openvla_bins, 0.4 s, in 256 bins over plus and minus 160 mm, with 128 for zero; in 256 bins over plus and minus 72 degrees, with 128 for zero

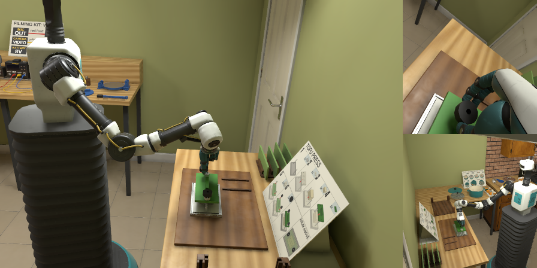R 11 138 1342, -6 91 42, 5 -41 91, 28, tips 15 25 124, 24 69 125, 6 68 125, -10 43 56, -22 42 51. Base. Camera 816, 6 -91 -42

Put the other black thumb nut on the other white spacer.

138 127 148 131 88 110 35 128 128 128 128 128 128 128 128 128 128 128 128 128 128 128 128 128 128
